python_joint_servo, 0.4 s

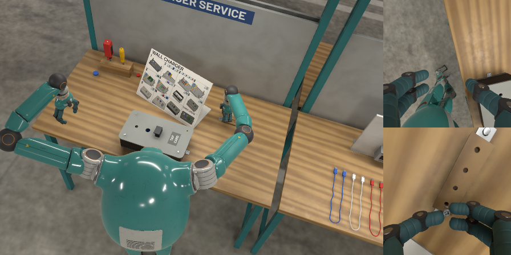R joints 72 54 -59 57 -98 85 0, 581 -373 29, 1 1 -100, -96 -27 -1, 6, tips 0 -12 129, 12 11 130, -12 10 130. L joints 76 113 -41 119 -59 103 1, 288 398 318, 0 0 -100, 84 -54 0, 55, tips 0 37 146, 12 -36 147, -12 -35 146. Torso joints 481. Base. Camera -729 -120 1737, 58 -3 -81, 6 -100 8
right.servo_j([1.253, 0.950, -1.035, 0.991, -1.715, 1.477, 0.000])
right.gripper.move(0.006)
right.move_thumb(0.000, -0.012, 0.129)
right.move_index(0.012, 0.011, 0.130)
right.move_middle(-0.012, 0.010, 0.130)
left.servo_j([1.323, 1.980, -0.708, 2.078, -1.023, 1.798, 0.022])
left.gripper.move(0.055)
left.move_thumb(0.000, 0.037, 0.146)
left.move_index(0.012, -0.036, 0.147)
left.move_middle(-0.012, -0.035, 0.146)
torso.move(0.481)
base.move(0.000, 0.000, 0.000)

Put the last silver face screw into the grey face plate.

right.servo_j([1.221, 1.137, -0.999, 1.440, -1.661, 1.554, 0.040])
right.gripper.move(0.005)
right.move_thumb(0.000, -0.013, 0.129)
right.move_index(0.012, 0.010, 0.130)
left.servo_j([1.323, 1.979, -0.709, 2.078, -1.024, 1.798, 0.022])
left.move_index(0.012, -0.035, 0.147)
